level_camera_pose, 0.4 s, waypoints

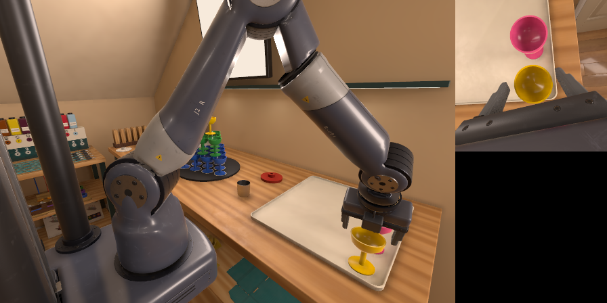R 332 335 409, 28 88 37, 79 0 -61, 87. Base. Camera 445, -1 30 95, 100 2 0
R583584352528588537579500439087 B500500500

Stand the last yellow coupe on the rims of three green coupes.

R583588352529588538580500440084
